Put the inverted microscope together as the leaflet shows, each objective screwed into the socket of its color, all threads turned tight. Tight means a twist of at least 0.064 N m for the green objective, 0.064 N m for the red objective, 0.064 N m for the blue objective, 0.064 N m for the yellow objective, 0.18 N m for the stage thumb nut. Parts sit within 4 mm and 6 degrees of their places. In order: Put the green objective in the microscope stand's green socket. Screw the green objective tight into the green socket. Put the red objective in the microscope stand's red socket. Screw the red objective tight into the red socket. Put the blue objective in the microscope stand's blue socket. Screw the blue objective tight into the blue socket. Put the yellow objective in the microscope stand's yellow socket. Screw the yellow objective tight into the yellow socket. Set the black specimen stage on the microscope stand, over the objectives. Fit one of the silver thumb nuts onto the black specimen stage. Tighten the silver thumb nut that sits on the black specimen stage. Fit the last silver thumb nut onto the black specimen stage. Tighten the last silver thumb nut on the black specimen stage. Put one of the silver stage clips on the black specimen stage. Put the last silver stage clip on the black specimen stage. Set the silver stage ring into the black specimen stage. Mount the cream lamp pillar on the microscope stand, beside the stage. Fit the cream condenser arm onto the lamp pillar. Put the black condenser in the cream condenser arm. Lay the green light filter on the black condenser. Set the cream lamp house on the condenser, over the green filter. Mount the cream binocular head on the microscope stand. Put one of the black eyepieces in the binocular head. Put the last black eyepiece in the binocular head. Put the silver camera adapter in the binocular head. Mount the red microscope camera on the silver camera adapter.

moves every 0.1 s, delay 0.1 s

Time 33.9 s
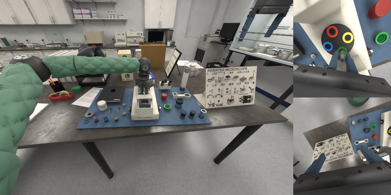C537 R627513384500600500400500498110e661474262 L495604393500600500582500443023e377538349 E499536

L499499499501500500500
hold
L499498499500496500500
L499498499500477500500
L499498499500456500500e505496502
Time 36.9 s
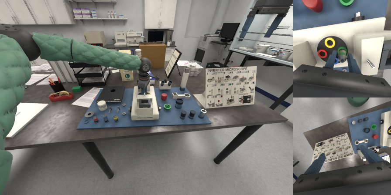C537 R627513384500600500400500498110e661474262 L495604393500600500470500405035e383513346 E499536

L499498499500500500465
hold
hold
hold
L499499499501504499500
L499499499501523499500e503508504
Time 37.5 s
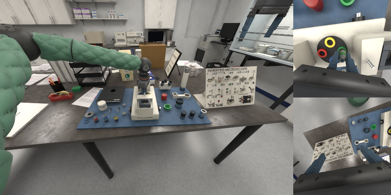C537 R627513384500600500400500498110e661474262 L495604393499600500470500405023e383513346 E499536

L499499499500544500500
L499499499500554500500e500517506
L499499499500557500500
L499499499500556500500e501517506
L499499499500557500500
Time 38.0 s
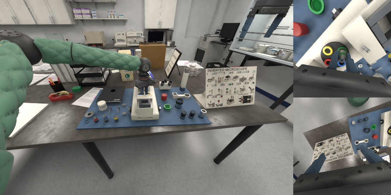C537 R627513384500600500400500498110e661474262 L495604393500600500408500460023e380520346 E499536

L499499499500556500500e502515505
L499499499500555500500
L499499499500557501500e503514505
L499499499500556501500
L499499499500557500500e503513505
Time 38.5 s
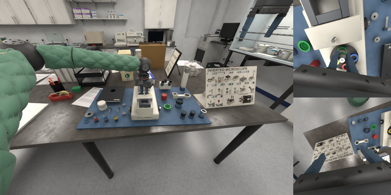C537 R627513384500600500400500498110e661474262 L495604393500600500420500560023e379526347 E499536

L499499499500556500500
L499499499501556501500e502512504
L499499499500556500500
L499499499500557500500e504510504
L499498499501557500500
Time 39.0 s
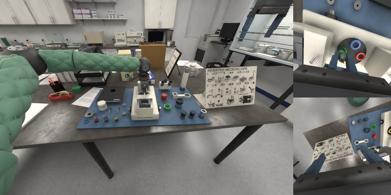C537 R627513384500600500400500498110e661474262 L495604393500600500499500600023e378530348 E499536

L499498499501556501500e504510504
L499498499500557501500
L499498499501556500500e505509504
L499498499501557500500
L499498499500556500500e505509504
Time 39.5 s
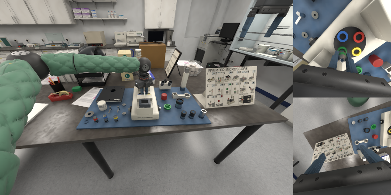C537 R627513384500600500400500498110e661474262 L495604393500600500586500550023e377534348 E499536

L499498499500557500500
L499498499501557500500e503509503
L499498499500552500500
L499498499500534500500
L499498499501512500500
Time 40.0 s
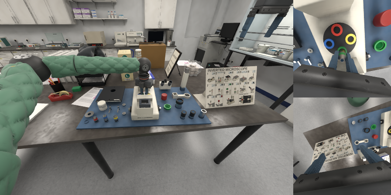C537 R627513384500600500400500498110e661474262 L495604393500600500585500447023e377538349 E499536

hold
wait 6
L499497499500500500512
hold
hold
hold
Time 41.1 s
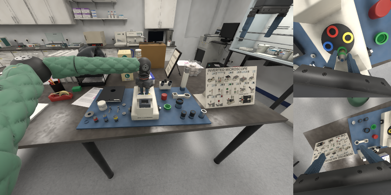C537 R627513384500600500400500498110e661474262 L495604393500600500582500443035e377538349 E499536

L499499499501489500500e504499502
L499499499501468500500
L499499498500453500500e505496502
L499500498500449499500
L499498499500448499500e505498502
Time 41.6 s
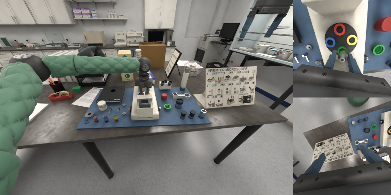C537 R627513384500600500400500498110e661474262 L495604393500600500598500480035e377536349 E499536

L499498499500449500500
L499498499500449500500e508495503
L499499499500449500500
L499498499500447499500e506495502
L499499499500447499500
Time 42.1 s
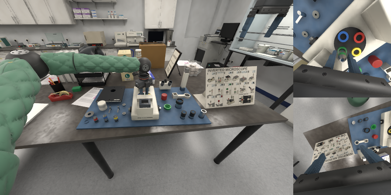C537 R627513384500600500400500498110e661474262 L495604393500600500566500575035e378532348 E499536

L499498499500448500500e506495502
L499499499500449500500
L500498499500448500500e506495502
L499499498500448500500
L499498499500448500500e507494502
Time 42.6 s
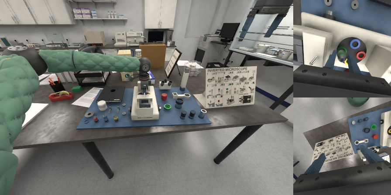C537 R627513384500600500400500498110e661474262 L495604393500600500475500597035e379528348 E499536

L499498499500448499500
L499498499500448499500e505494501
L498499498500448500500
L499498499500447500500e508493502
L499499499500448500500
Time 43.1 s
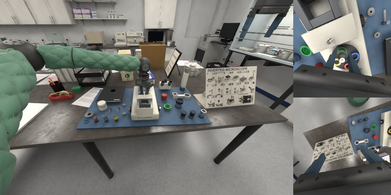C537 R627513384500600500400500498110e661474262 L495604393500600500410500544035e379524347 E499536

L499499499500447500500e508493502
L499498499501448499500
L499497499501448499500e508491501
L499499498500448500500
L500498499500460500500
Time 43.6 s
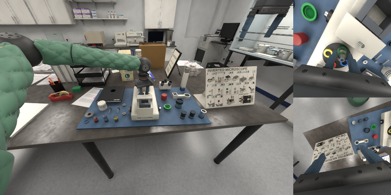C537 R627513384500600500400500498110e661474262 L495604393500600501413500451035e381518346 E499536

L499499499500481500500
hold
hold
L499498499500500499465
hold
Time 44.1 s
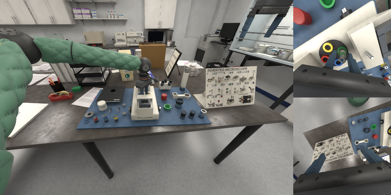C537 R627513384500600500400500498110e661474262 L495604393500600500436500423035e382516346 E499536

hold
hold
hold
hold
L499499499500512500500e506504504
L499499499500532500500
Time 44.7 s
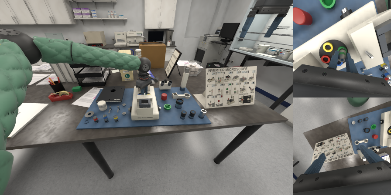C537 R627513384500600500400500498110e661474262 L495604393500600500435500424023e382517346 E499536

L499499499500546500500e501514505
L499499499500551501500
L499499499501551500500e502514505
L499499499500553500500
L499499498500553501500e502514505
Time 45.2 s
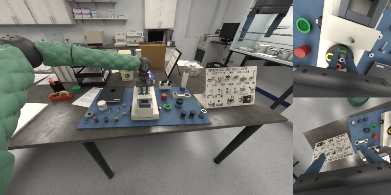C537 R627513384500600500400500498110e661474262 L495603393500600500401500510023e380522347 E499536

L499499499500552500500
L499499499500551500500e503513505
L499499499500552500500
L499499499500553500500e502511504
L499499499500551500500
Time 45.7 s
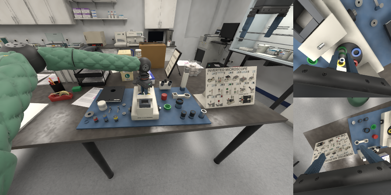C537 R627513384500600500400500498110e661474262 L495604393500600500452500588023e379527348 E499536

L499499499501551500500e503512504
L499499499501552500500
L499499499500552500500e503511504
L499499499500551500500
L499499499501553500500e504510504
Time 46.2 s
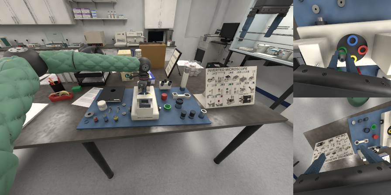C537 R627513384500600500400500498110e661474262 L495604393500600500535500594023e378531348 E499536

L499499499501552500500
L499499499501552500500e505510504
L499499499501551500500
L499498499501551500500e505510504
L499498499500552500500
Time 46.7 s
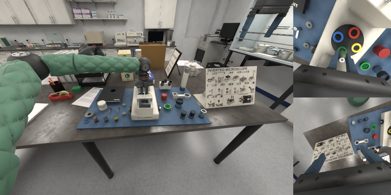C537 R627513384500600500400500498110e661474262 L495604393500600500597500525023e377535349 E499536

L499499498500552500500e504506503
L499499498500553500500
L499499498500542500500
L499499499500521500500
hold
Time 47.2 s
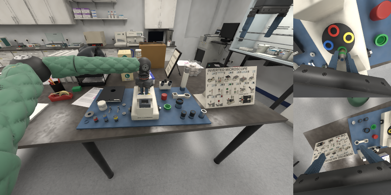C537 R627513384500600500400500498110e661474262 L495604393500600500583500445023e377538349 E499536

L499499499501502500500
hold
L499499499500501500500
L499499499500501500512
hold
hold
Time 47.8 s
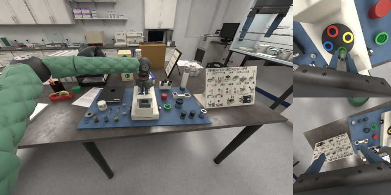C537 R627513384500600500400500498110e661474262 L495604393500600501582500443023e377538349 E499536

hold
L499498499500500500500
hold
L499496499
L499493499
L499486498
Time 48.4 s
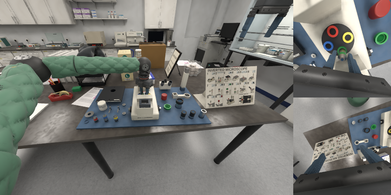C537 R627513384500600500400500498110e661474262 L495603393500600500582500443035e377538349 E499536

L498477498500499500500e503490500
L492473495500493500507e498488497
L482473490500484500500e487488491
L468479484500472500500e475490484
L455487478500460500500e464493477
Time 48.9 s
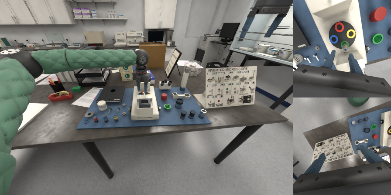C537 R627513384500600500400500498110e661474262 L490592391500600501590500457042e373532346 E499536

L447497474500452500500e457497471
L444505472500449500500e454502467
L445513472500449500500e456506466
L444518472499447500500e457510464
L445521472499448500500e457512461
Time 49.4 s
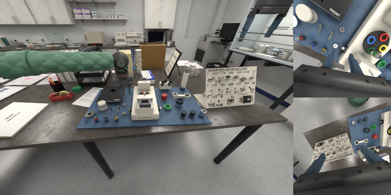C537 R627513384500600500400500498110e662474262 L463594378500600501589500545042e349530329 E499536

L445522473500450500500e458514458
L444523472500449500500e461516456
L445522472499449500500e464517455
L446523473499450500500e467518454
L450521475500454500500e470517454
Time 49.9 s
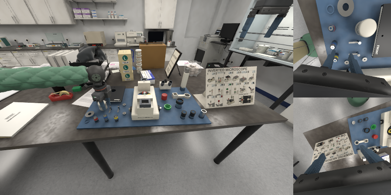C537 R627513384500600500400500498110e662474263 L431608362500600500507500600042e322539298 E499536

L460516480500463500500e479514463
L470512484500472500500
L483507491500483500500
L494502496
hold
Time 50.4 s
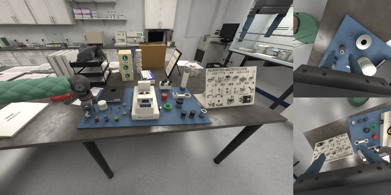C537 R627512385500600500400500498110e662474263 L417613356500600501463500593042e314544284 E499536

hold
L500498499
L499498499500500500500
L499499499
L500502499
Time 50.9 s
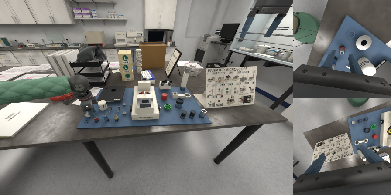C537 R627512385500600500400500498110e662474263 L417613356500600500464500593042e314544284 E499536

L501505499
L500510499
L500515499
L500517499
L500517499
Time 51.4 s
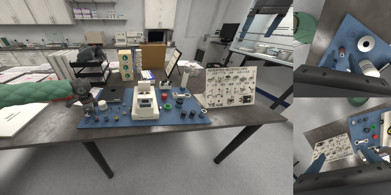C537 R627512385500600500400500498110e662474263 L418619356500600500464500593042e314545285 E499536

L500513499
L500507499500500500460
L500503499500500500460
L500500499500500500460
L500499499500500500466
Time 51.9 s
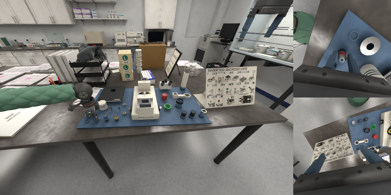C537 R627512385500600500400500498110e662474263 L418624356500600500464500593024e315548286 E499536

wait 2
L499498499
L499495499e501495503
L500490499500499500500
L504480502500496500500
L510472506500491500500
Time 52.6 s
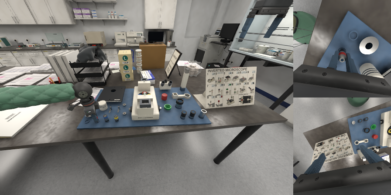C537 R627513385500600500400500498110e662474263 L418621357500600500461500592023e315546286 E499536

L520467514500482500500
L530468520500472500500e523481539
L539474528500463500500e531479549
L546481533500457500500e537483555
L550487536500453500500e542486557
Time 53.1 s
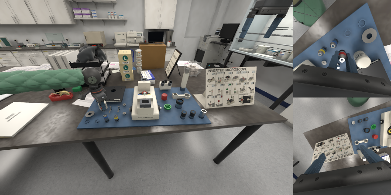C537 R627513385500600500400500498110e662474263 L435607369500600500419500558023e327537305 E499536

L552490536501450500500e546487556
L551491536501450500500e548488552
L552491536501450499500e550489549
L552492537501450499500e552491546
L550493536501451500500e553492542
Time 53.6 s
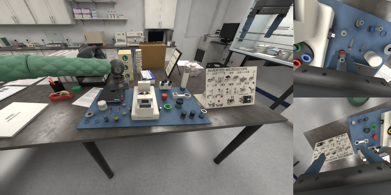C537 R627513384500600500400500498110e662474262 L460603386500600499402500480023e347531326 E499536

L550494537501451500500e555492539
L549495536501452499500e555494535
L548497534501453499500e554497532
L541499530501459500500e550500527
L530500523501469500500e540501520
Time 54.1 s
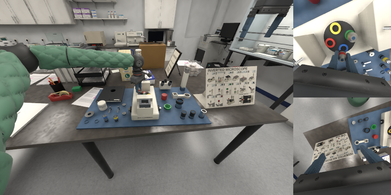C537 R627513384500600500400500498110e661474262 L489602407500600499459499409023e379525347 E499536

L520501515501478499500
L508500506501489499500
hold
L498498499
hold
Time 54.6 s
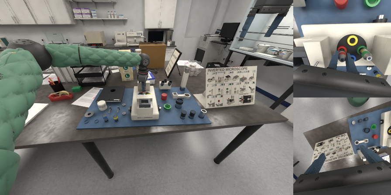C537 R626513384500600500400500498110e661474262 L494602411500600500479500402023e385524350 E499536

hold
L500499499
L499500499
L499502499
L498503499
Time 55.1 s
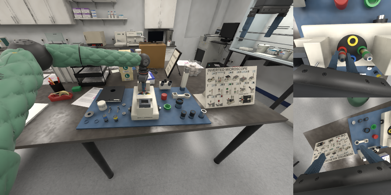C537 R627513384500600500400500498110e661474262 L494603411500600500479500402023e385525350 E499536

L498505499
L499505499
L499505499
L499503499500503500500
L499500499500523500500e505507504
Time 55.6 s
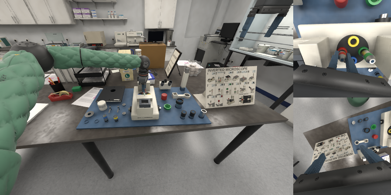C537 R627513384500600500400500498110e661474262 L495606411500600500478500402023e385526350 E499536

L499500499500544500500
L499500499500554500500e504514505
L499500499500555500500
L499500499500558500500e503514504
L499500499500556500500
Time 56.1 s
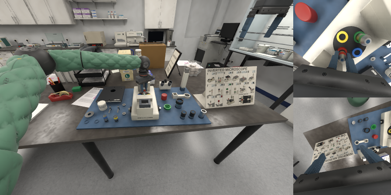C537 R627513384500600500400500498110e661474262 L495606411500600500413500451023e384530351 E499536

L499500499500556500500e504512504
L499500499500555500500
L499500499500556500500e504513504
L499500499500557500500e503511503
L498500499500556500500
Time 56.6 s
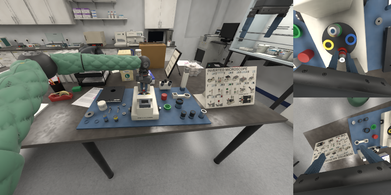C537 R627513384500600500400500498110e661474262 L495606411500600500414500552023e384535351 E499536

L498500499500555500500e503511503
L498500499500557499500
L499500499500557500500e504510503
L498500499500556500500
L499500499500556499500e504509503
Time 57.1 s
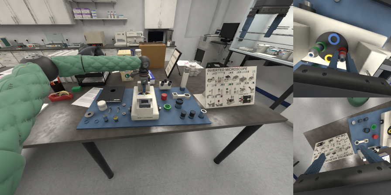C537 R627513384500600500400500498110e661474262 L495606411500600500511500599023e383539352 E499536

L498500499500557500500
L498500499500557500500e504510503
L498500499500556500500
L498500499500556500500e505507503
L498500499500556500500
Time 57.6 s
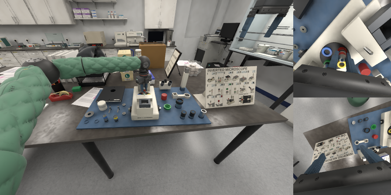C537 R627513384500600500400500498110e661474262 L494606411500600500592500540023e382542352 E499536

L499500499500556500500e505508503
L499500499500556500500
L499500499500552500500e505508503
L499500499500532500500
L499500499500513500500
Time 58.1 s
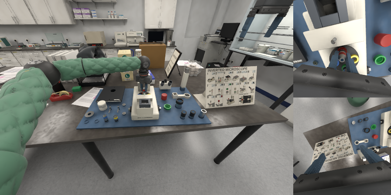C537 R627513384500600500400500498110e661474262 L495606411500600500588500453023e382544352 E499536

hold
hold
L499500499500499500512
hold
hold
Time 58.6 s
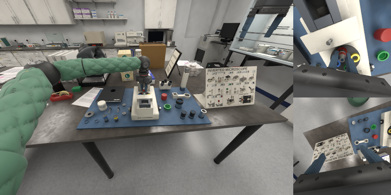C537 R627513384500600500400500498110e661474262 L495606411500600500587500451035e382544352 E499536

hold
L498498499500496500500
L498498499500477500500
L499498499500456500500e505499502
L499498499500445500500
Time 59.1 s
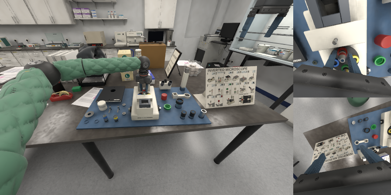C537 R627513384500600500400500498110e661474262 L494606411500600500596500472035e382544352 E499536

L499498499500444500500e505498502
L499499499500444500500
L499498499500444500500e505499502
L499498499500443500500e506496502
L499498499500445500500
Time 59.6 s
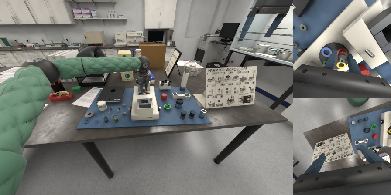C537 R627513384500600500400500498110e661474262 L494606411500600500572500569035e382542352 E499536

L500499498500445500500e507499503
L499499499500443500500
L499498499500444500500e507498503
L499498499500443500500
L499498499500444500500e506496502
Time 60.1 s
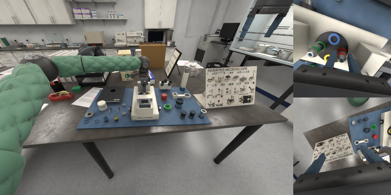C537 R627513384500600500400500498110e661474262 L495606411500600500467500594035e383538352 E499536

L499499498500444500500
L499498499500443500500e506497502
L499499499500444500500
L499498499500444500500e507495502
L499499499500443500500
